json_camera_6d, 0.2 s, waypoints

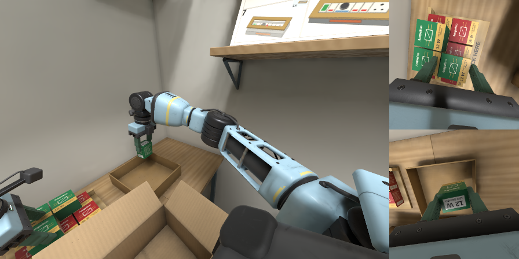R -231 74 591, -15 88 45, 42 -35 83, 53. L -384 244 327, 1 67 74, 81 43 -40, 69. Base. Camera 469, 0 -90 -44
{"right": {"position": [-0.231, 0.074, 0.591], "rotation": [-0.893, -0.312, 0.324, 0.425, -0.350, 0.835], "gripper": 0.053}, "left": {"position": [-0.384, 0.244, 0.327], "rotation": [0.587, -0.602, 0.541, 0.809, 0.430, -0.400], "gripper": 0.069}, "base": [0.000, 0.000, 0.000]}

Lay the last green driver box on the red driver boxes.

{"right": {"position": [-0.196, 0.081, 0.568], "rotation": [-0.926, -0.295, 0.236, 0.323, -0.297, 0.898], "gripper": 0.043}, "left": {"position": [-0.381, 0.223, 0.315], "rotation": [0.600, -0.602, 0.527, 0.800, 0.440, -0.409], "gripper": 0.084}, "base": [0.000, 0.000, 0.000]}
